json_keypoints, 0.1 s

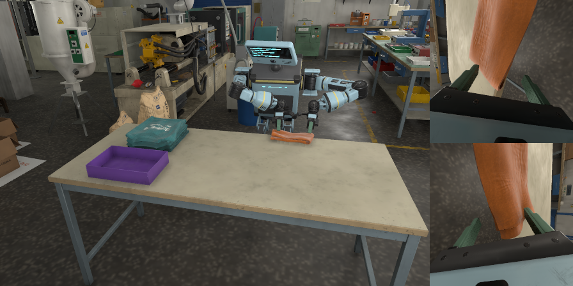R 511 66 6, 80 7 -60, 60 -1 80, 92. L 515 252 9, 77 -8 -63, -63 0 -77, 92. Base. Camera 2332 165 788, -87 -25 -43, -26 96 -3
{"right": {"points": [414.9, 57.6, 78.4, 476.8, 66.2, -38.4, 544.3, 65.6, 51.2]}, "left": {"points": [422.9, 261.6, 84.7, 479.7, 251.8, -34.6, 551.0, 251.5, 52.2]}, "base": [0.0, 0.0, 0.000]}

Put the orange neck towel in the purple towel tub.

{"right": {"points": [410.7, 58.6, 70.7, 478.9, 67.0, -42.1, 540.7, 66.6, 49.1]}, "left": {"points": [422.3, 262.3, 81.7, 482.0, 252.1, -35.7, 550.5, 252.2, 51.3]}, "base": [0.1, 0.0, 0.000]}
